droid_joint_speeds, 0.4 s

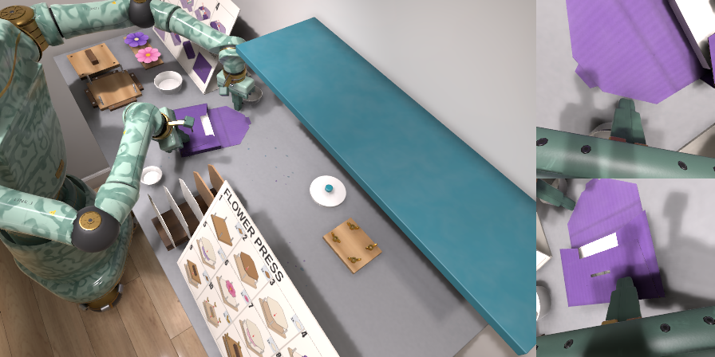R joints 94 16 -86 104 -141 79 54, 527 74 42, 31 43 -85, 30 -89 -34, 0. L joints 106 28 -101 58 -112 93 -121, 677 239 12, 5 -2 -100, -84 54 -5, 0. Torso joints 189. Base. Camera 728 -615 870, 4 55 -83, 100 -1 5

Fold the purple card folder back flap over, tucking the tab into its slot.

[0.00, 0.00, 0.00, 0.01, 0.00, 0.00, 0.00, 1.00, 0.01, -0.02, 0.00, -0.01, 0.03, 0.04, -0.03, 1.00, 0.000, 0.000, 0.000, 0.000]
